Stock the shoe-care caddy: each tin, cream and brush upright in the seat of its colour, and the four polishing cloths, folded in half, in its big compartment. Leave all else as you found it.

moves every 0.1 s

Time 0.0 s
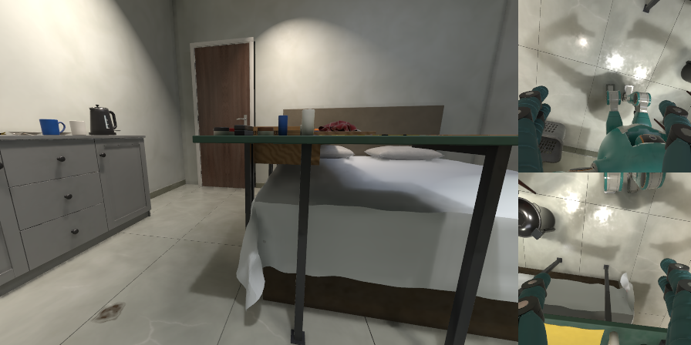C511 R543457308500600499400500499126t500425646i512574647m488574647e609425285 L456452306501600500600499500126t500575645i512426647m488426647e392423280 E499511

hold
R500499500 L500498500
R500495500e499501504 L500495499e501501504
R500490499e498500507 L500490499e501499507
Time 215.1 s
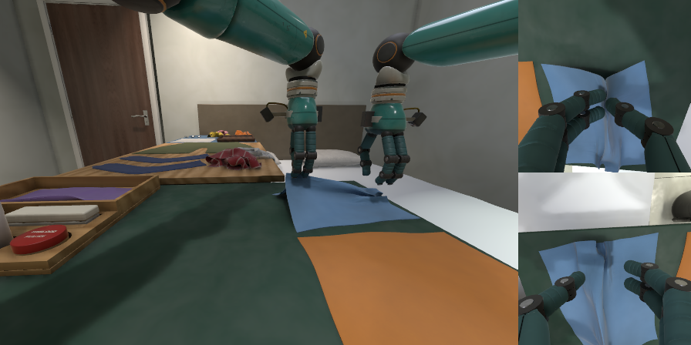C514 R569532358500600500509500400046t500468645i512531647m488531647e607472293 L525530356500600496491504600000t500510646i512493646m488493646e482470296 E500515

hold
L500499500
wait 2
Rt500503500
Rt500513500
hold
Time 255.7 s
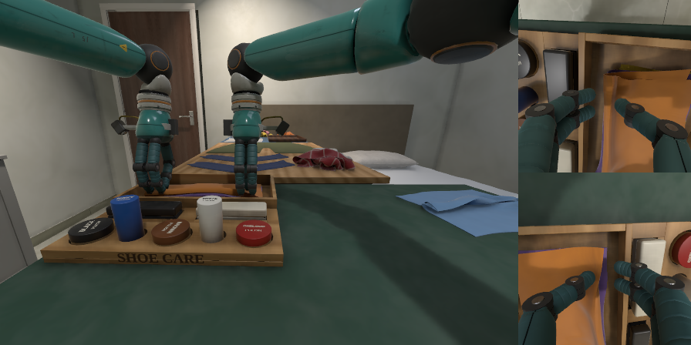C515 R492531346500599486500486401022t500480645i512519646m488519647e546472302 L446531348500599487500513599022t500521645i512481647m488481647e405463295 E500515

R500500493 L500500493
R500501493 L500500493
R500500493 L499500492
R500498493 L499499493e494493496
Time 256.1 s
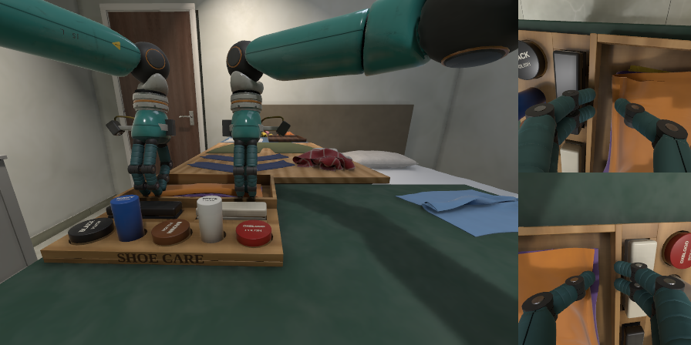C515 R492531343500599486500486401022t500480645i512519646m488519646e549473302 L445531345500599486500514599022t500521645i512481647m488481647e402462293 E500515

R500495493e507495501 L500496494e495493497
R500492495501500500500 L500491495502500500500
R500487497503500500500 L500487496503500500500
R500484499503500500500 L500483499503500500500
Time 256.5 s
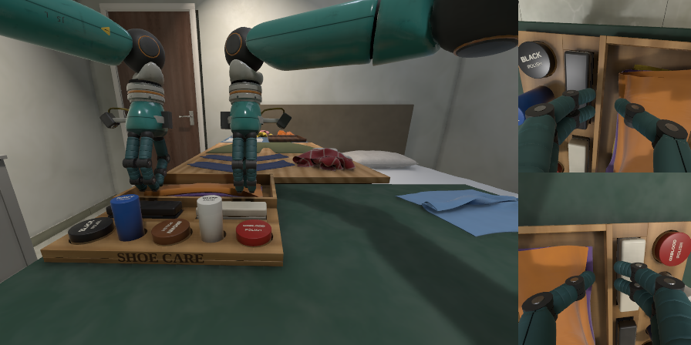C515 R492527341500599489500489401022t500480645i512519646m488519646e552471302 L445527343500599489500511599022t500521645i512481647m488481647e399459292 E500515

R500481503503500500500 L500481503503500500500
R500479506504500500500 L500480506503500500500
R500478507504500500500 L500478508504500500500
R500480507503500500500 L500480507504500500500
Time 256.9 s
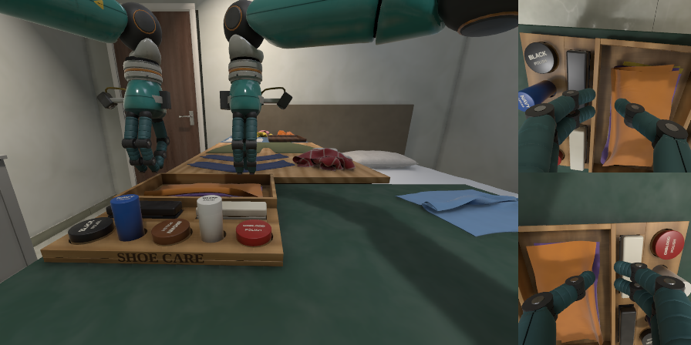C515 R492518344500600494500494400022t500480645i512519646m488519646e552466303 L446518346500600495500505600022t500521645i512481647m488481647e399455291 E500515

R500484506503500500500 L500485505
R500491503 L500491503501500500500
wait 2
L500500500
hold
B500499500
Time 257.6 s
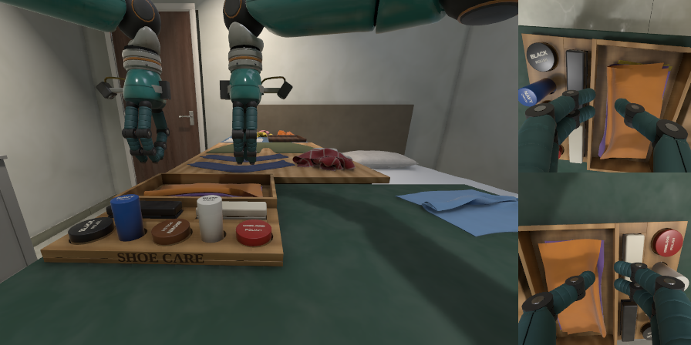C515 R492514345500600496500496400022t500480645i512519646m488519646e552463303 L446514347500600496500504600022t500521645i512481647m488481647e399453291 E500515

B500496499
B500491498
B501486497
B501482496
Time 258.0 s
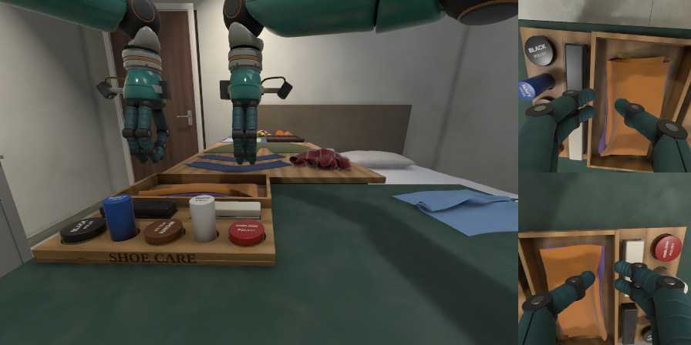C515 R496517345500600496500496400022t500480645i512519646m488519646e556466303 L449517347500600496500504600022t500521645i512481647m488481647e403456292 E500515

B501478495
L500500500 B500474494
B500470494
B501468493
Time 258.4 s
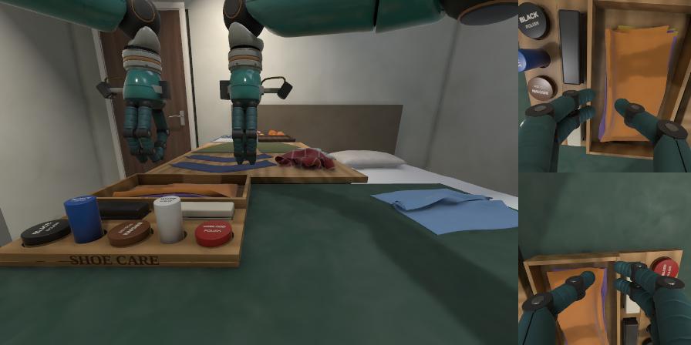C515 R496516345500600496500496400022t500480645i512519646m488519646e556465302 L449516347500600496500504600022t500521645i512481647m488481647e403454291 E500515

B501466493
R500500501 B501464492
B501462492
B501462492
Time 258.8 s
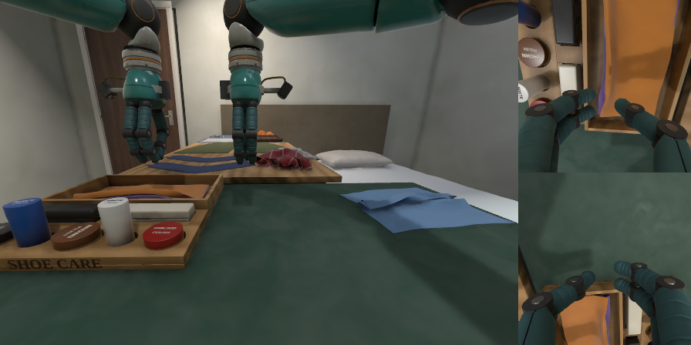C515 R496517345500600496502496400022t500480645i512519646m488519646e556466304 L449517346500600496498504600022t500521645i512481647m488481647e403456290 E500515

B501462492
B501463492
B500464492
B500466493
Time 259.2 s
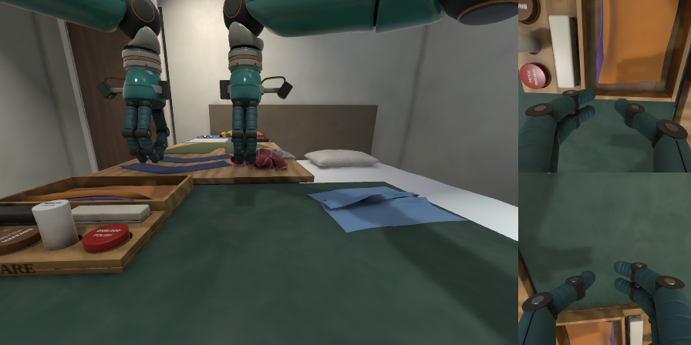C515 R495514345500600496499496400022t500480645i512519646m488519646e557463302 L448514347500600496500504600022t500521645i512481647m488481647e404452292 E500515

B501469493
B501472494
B501475494
B500478495
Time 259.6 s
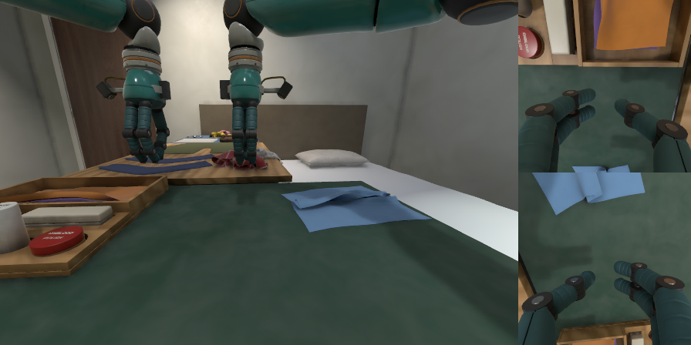C515 R499519343500600496500496400022t500480645i512519646m488519646e558468300 L452519345500600496500504600022t500521645i512481647m488481647e405458289 E500515

B500482496
B500487498
B501492499
hold
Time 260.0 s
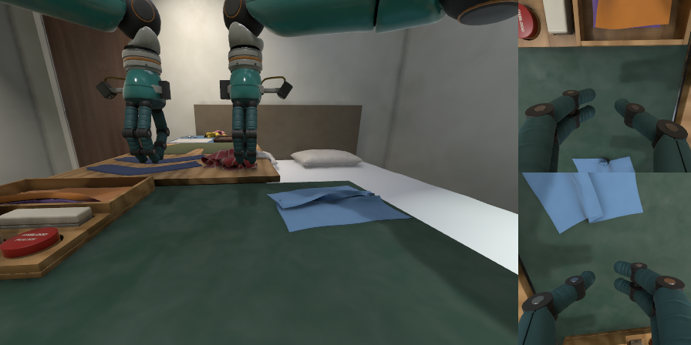C515 R494516343500600496500496400022t500480645i512519646m488519646e554465301 L448516345500600496499504600022t500521645i512481647m488481647e401455289 E500515

hold
hold
hold
hold
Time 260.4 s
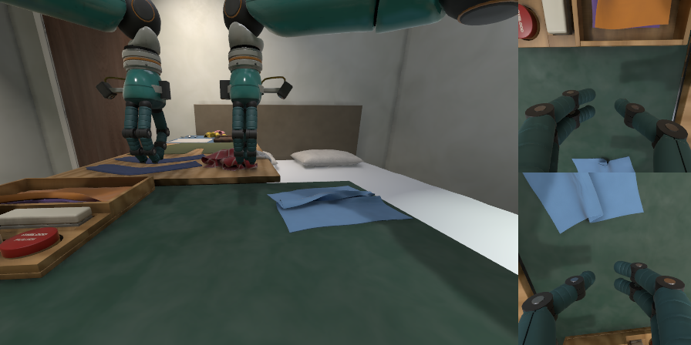C515 R494516343500600496500496400022t500480645i512519646m488519646e554465301 L448516345500600496499504600022t500521645i512481647m488481647e401455289 E500515

hold
hold
R504500501t500496500i500504500m500504500 L504500500t500503500i500496500m500496500
R509501502t500488500i500512500m500512500 L509501500t500512500i500488500m500488500
